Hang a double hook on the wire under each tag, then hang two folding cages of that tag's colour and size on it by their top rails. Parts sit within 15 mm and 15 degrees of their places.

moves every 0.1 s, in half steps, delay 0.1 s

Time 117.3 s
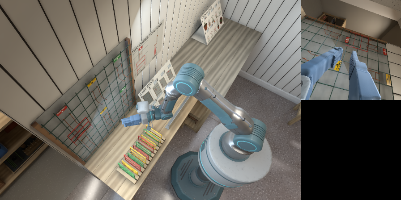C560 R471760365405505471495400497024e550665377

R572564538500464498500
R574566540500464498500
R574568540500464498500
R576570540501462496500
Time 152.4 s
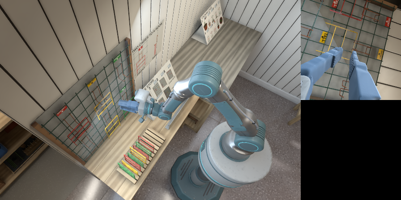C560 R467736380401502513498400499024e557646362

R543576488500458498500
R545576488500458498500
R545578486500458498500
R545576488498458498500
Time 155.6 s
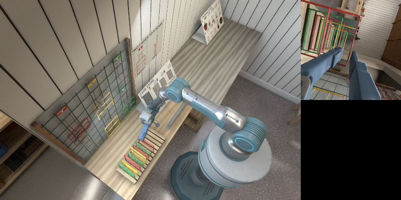C560 R493812355463511408494401491018e546718392

R502500500
hold
R502498498
hold
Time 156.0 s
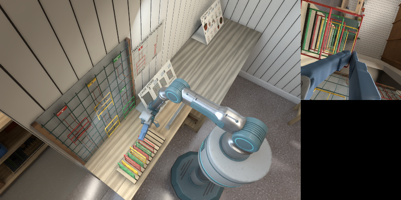C560 R493813355463510408494401491002e546718392

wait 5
R502472498
R502446498
R500422498
R500416500
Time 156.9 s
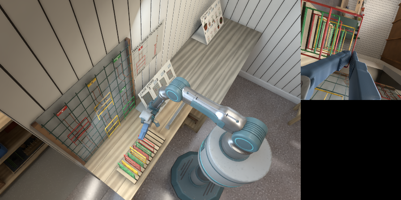C560 R493806355463511408494401491002e546709392

R490410512500504500500
R479410527500512502500
R463414544498524502500
R451418556498532502500
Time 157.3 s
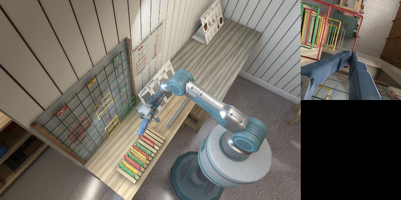C560 R490789359458511410494401491002e548693392

R445418565500536500500
R443418565500536500500
R442424559500538500500
R442436550500538502500
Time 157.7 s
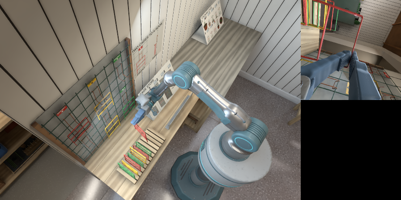C560 R479773371437511423492401493002e553680392

R441452534500540502500
R442470516500540502500
R444490496500542500500
R447506480500540500500
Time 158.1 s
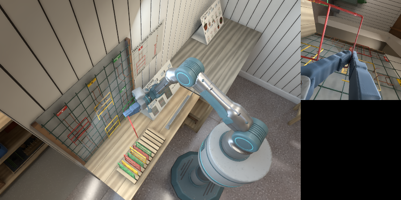C560 R467765378419509442492400496002e552673387

R451522467500538500500
R455532459500538500500
R458540454500536500500
R461542448500534500500
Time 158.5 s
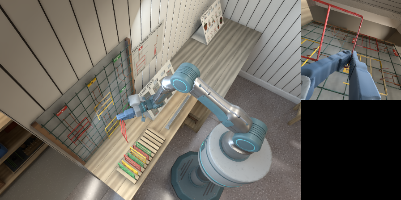C560 R457769372407509465491400498002e544675376

R465546449500532500500
R465544449500532500500
R465546449500532500500
R465544449502532500500
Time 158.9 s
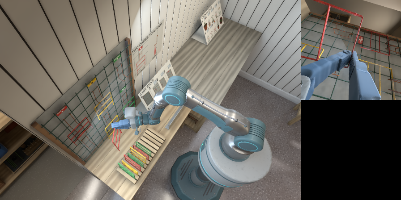C560 R448778362401509486491400501002e534682360

R467544449500532500500
R467542449500534500500
R467542449500534500500
R464544451500534500500
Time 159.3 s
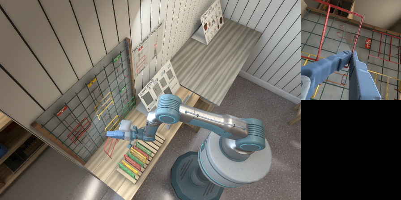C560 R441787352401509509492400502002e527691341

R463542459500532500500
R463538469500532500500
R464530485500526500500
R470520498500520500500
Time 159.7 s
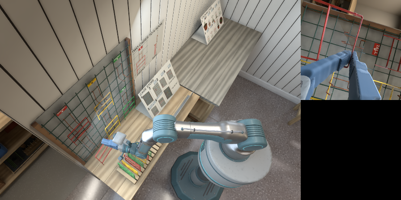C560 R432795345405508530493400504002e525701325

R483510503500512500500
R496502501
hold
hold
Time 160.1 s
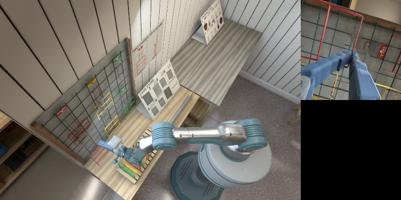C560 R429798346407508537493400505002e524704323

R486494510
R470494521
R458494529
R458498529
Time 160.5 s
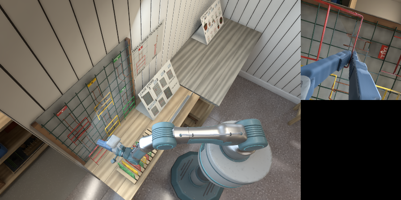C560 R425798348407508537493400504002e524706326

R465504524
R477514516
R490522508
R499524504
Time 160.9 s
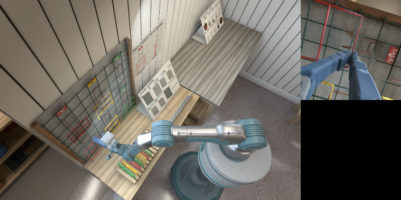C560 R418800352407508537493400504002e524712328

R499520504
R497514506
R497506506
hold
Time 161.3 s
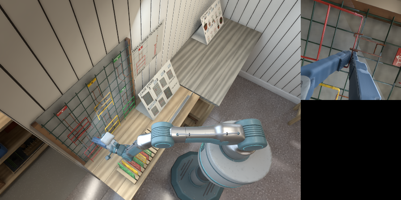C560 R416804353407508537493400504002e524716329

R502494500
hold
hold
hold
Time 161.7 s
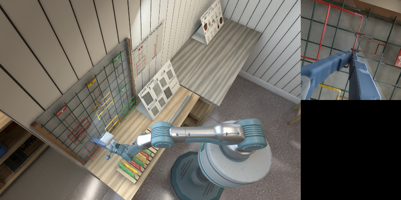C560 R416804353407508537493400504002e524716329

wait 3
R504494503500500500511
R504492503
R504492501
R504494499
hold
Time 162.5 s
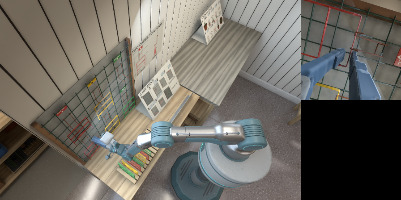C560 R416804353407508537493400504017e524716329

hold
hold
hold
hold
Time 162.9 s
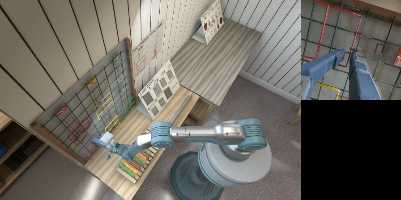C560 R416804353407508537493400504017e524715329

R525488486
R546476474
R558456462
R559444464500498500507
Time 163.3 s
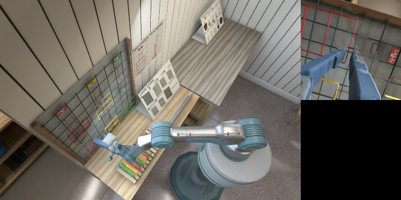C560 R423800349407508536493400504017e524708326

R566444474500492500500
R575454489500482500500
R574478508500474500500
R571498523500468500500
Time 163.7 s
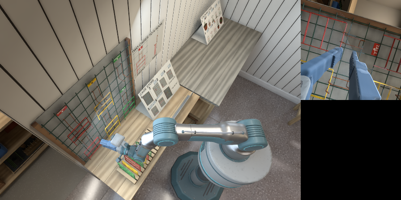C560 R437791346404509526492400504024e526694329

R568512529500464500500
R568514529500462502500
R568514527500462502500
R568514527498464500500
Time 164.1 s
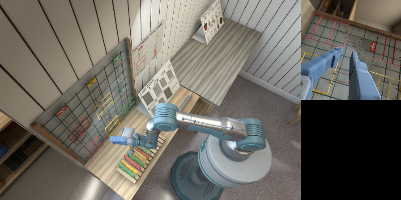C560 R450795351400509503491400501024e527695347

R566512526498464500500
R569514525500464500500
R571514525500462500500
R570514527500462500500
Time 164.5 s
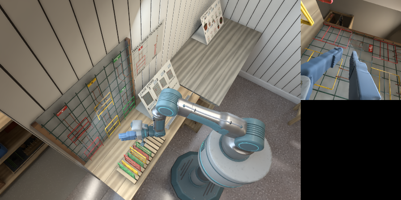C560 R463798356403510479490400499024e533697367

R570514529500462500500
R570514529500462500500
R572514528498462500500
R574514528498460500500
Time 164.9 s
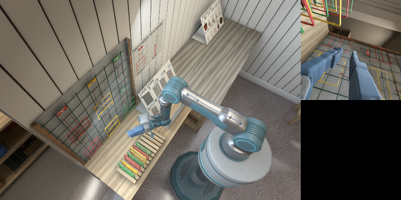C560 R476801362411510456491400497024e542700385

R575518526500460500500
R573522526500458500500
R568528519500458500500
R561530511500456500500
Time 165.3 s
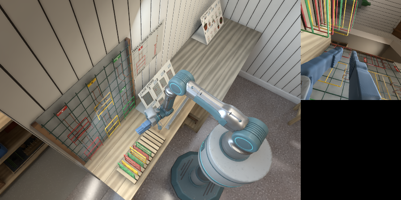C560 R490806367426509433492400495024e551706398

R551538501502456498500
R538544493502458498500
R522550480500460500500
R510552469500462500500
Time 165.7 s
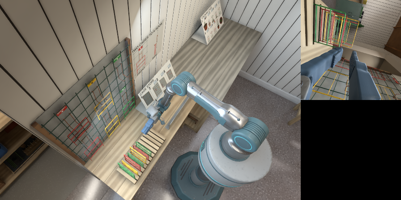C560 R498814366449510415493401493024e553718400

R498548465500470500500
R492538468502478500500
R494520479
hold
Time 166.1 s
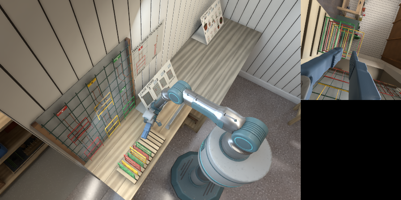C560 R497823360464510407494401491024e550729395

R502498498500500500500
hold
hold
hold
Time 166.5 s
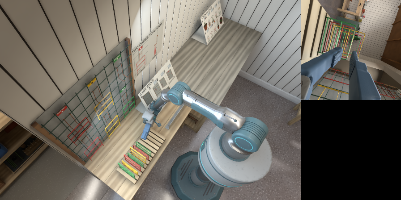C560 R497823360464510407494401491024e550730395

hold
hold
R498498498
hold
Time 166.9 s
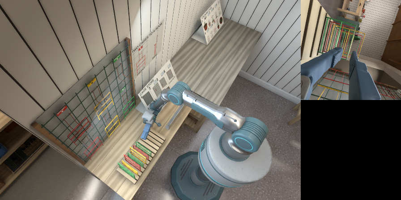C560 R497823360464510407494401491024e550730395

hold
hold
R490500480
R477502461
R470504452
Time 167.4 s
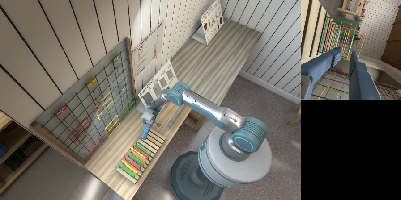C560 R496823358464510407494401492024e548730393

R473502458
R478502465
R483502470500502500476
R490504480
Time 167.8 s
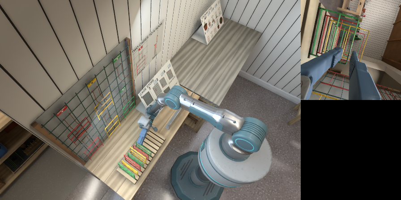C560 R490824350464510407494401491024e544731387

R498504491
hold
R502500500
hold
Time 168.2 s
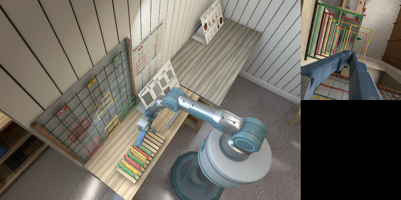C560 R489825349463510407494401492002e544732387

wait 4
R502496500
hold
R504496501
hold
hold
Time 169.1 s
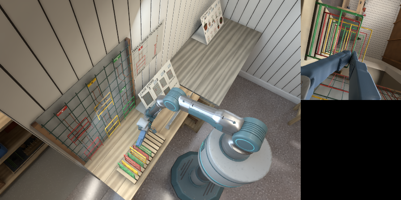C560 R489825349463510407494401492002e544732387

hold
R502470500
R502444500
R502420500
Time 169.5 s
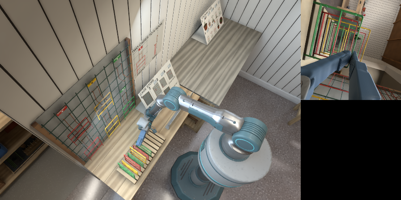C560 R489820349463510408494401492002e543726387

R502414502
R497406516500508500500
R494404531500518502500
R493408548500530502500
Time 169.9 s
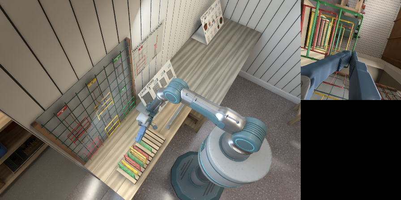C560 R488803352457511410494401491002e544707389

R489414557497536504500
R489418561497540504500
R488418563497540504500
R490418563499540504500
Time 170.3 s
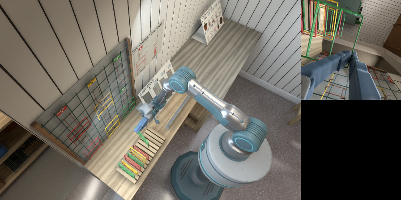C560 R486786364435509425494400494002e550690394

R492418564499540504500
R494420564500540502500
R496420564500540502500
R498418567499542504500
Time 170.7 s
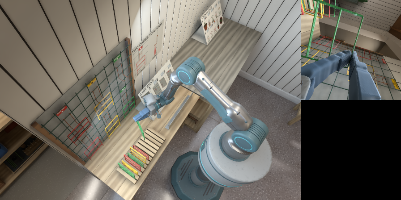C560 R484770377416508446494400496002e558674394

R500418567499542504500
R502418565499540504500
R504418566499540504500
R506418566499542504500
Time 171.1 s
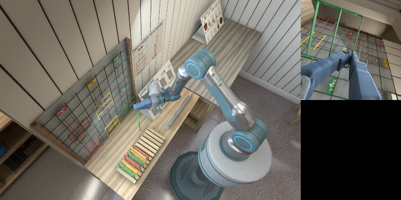C560 R484754391404505471495400498002e565660391

R508420569499542504500
R510420569499540504500
R510418569499540504500
R510418567500542502500
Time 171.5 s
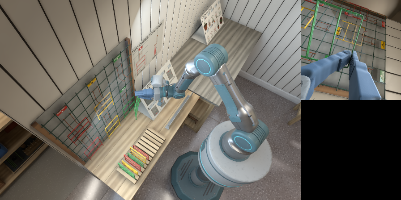C560 R486738406400503499497400499002e572647384

R508420567500542502500
R503428564499540504500
R495440562499538504500
R485460550502532502500
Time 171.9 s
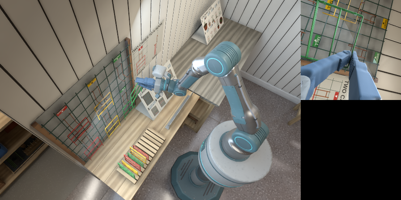C560 R487724419404501526499400500002e577637376

R479478537502524502500
R485492517
R495498505
R502498498500502500500
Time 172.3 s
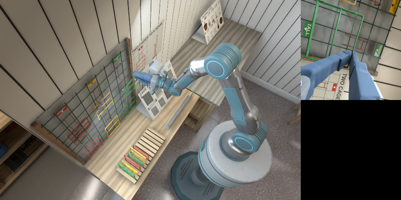C560 R483722424407500536500400500002e575637373

hold
hold
hold
hold
hold
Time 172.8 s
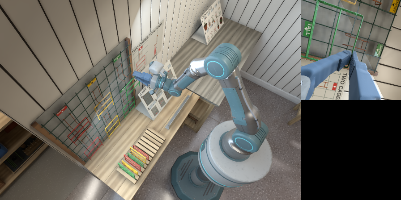C560 R484722424407500537500400500002e575637373

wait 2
R484498507
R468496519
R454498526
R456498527
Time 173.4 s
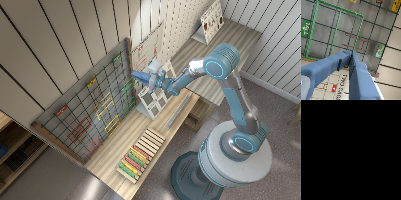C560 R479722427407500537500400500002e573639374

R466506520
R477514514
R489524506
R496524501
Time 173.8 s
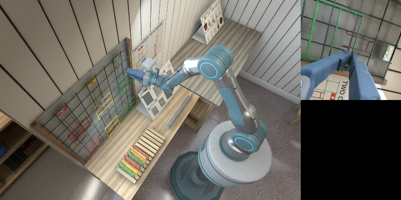C560 R472724431407500537500400500002e569643377

R498522500
R495514503
R495506503
hold
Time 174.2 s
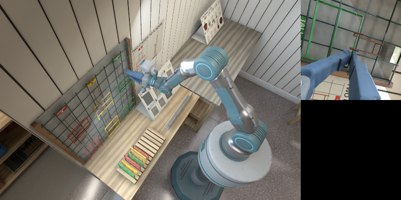C560 R471729432407500537500400500002e567646378

hold
hold
hold
R502496498500500500511
